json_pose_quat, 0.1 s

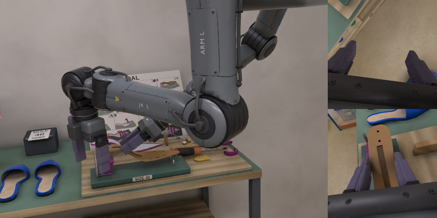R 476 35 109, 57 61 -55, 73 -68 0, 45. L 395 239 152, 4 -5 -100, -99 13 -5, 94. Base. Camera -291 793 504, 60 -76 -25, -79 -61 -7
{"right": {"position": [0.476, 0.035, 0.109], "rotation": [0.191, -0.807, -0.349, -0.436], "gripper": 0.045}, "left": {"position": [0.395, 0.239, 0.152], "rotation": [0.003, 0.660, -0.750, 0.034], "gripper": 0.094}, "base": [0.000, 0.000, 0.000]}

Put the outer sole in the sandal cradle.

{"right": {"position": [0.471, 0.044, 0.101], "rotation": [0.192, -0.809, -0.348, -0.433], "gripper": 0.042}}
